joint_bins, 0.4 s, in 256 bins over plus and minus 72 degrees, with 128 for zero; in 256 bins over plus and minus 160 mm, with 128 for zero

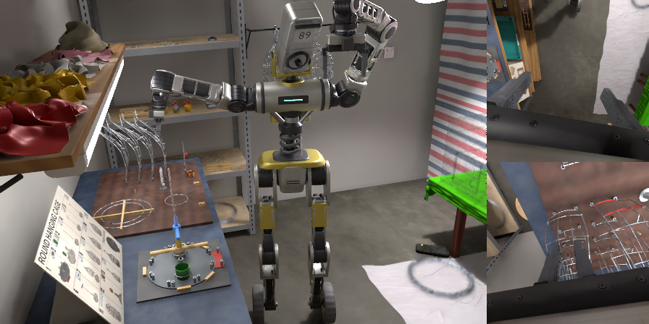R joints 141 63 58 100 -99 -72 -92, -139 -610 197, 3 -15 -99, 97 22 0, 21. L joints 159 20 -127 75 -30 105 -139, 379 136 531, 0 0 -100, 0 100 0, 110. Torso joints 484. Base. Camera 1695 -151 791, -92 -3 -38, -1 100 -6

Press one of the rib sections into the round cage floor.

127 127 124 128 127 124 129 1 128 128 128 128 128 128 128 255 128 128 128 128
